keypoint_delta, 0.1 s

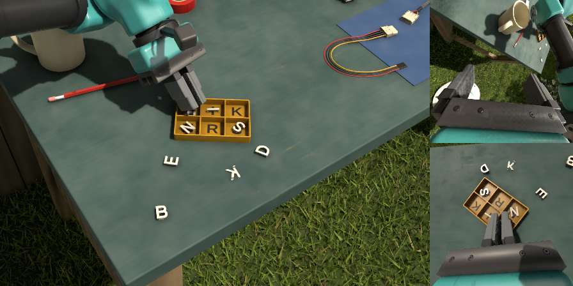R -17 575 550, 47 74 -48, -71 -1 -71, 6. L -450 418 593, 65 75 12, 65 -46 -60, 94. Camera 606, 3 78 63, 100 -3 0

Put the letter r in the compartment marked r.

R500504500503500503497500497
